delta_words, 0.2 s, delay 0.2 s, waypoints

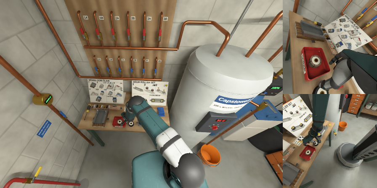R -169 1015 540, -1 100 0, -54 -1 84, 42, tips 15 8 124, 15 85 125, 6 44 74. Camera 1105, 0 75 66, 100 0 0

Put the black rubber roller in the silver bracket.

R right 65 down 28 near 10 cw 1t500500500i500500500m500500500
